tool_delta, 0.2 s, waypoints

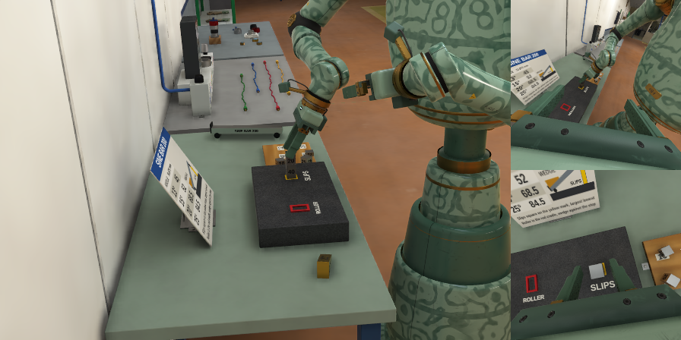R 53 548 1432, -50 87 -3, -5 0 100, 49. L 210 314 1120, -27 34 90, 95 -3 30, 110. Base. Camera 674, -2 39 92, 100 6 0

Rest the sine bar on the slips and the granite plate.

R500501489 L500500500500500500500 B500500500
